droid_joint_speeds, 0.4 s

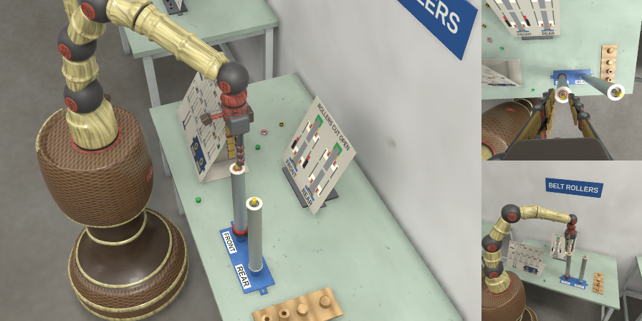R joints 22 12 17 81 0 70 -51, 590 -226 412, 1 0 -100, 48 -88 1, 30. Torso joints 166. Base. Camera 805 -1279 1539, -13 67 -73, 99 16 -3

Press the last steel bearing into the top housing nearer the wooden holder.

[-0.34, -0.14, -0.01, 0.09, -0.01, 0.06, 0.34, 0.64, 0.001, 0.000, 0.000, 0.000]
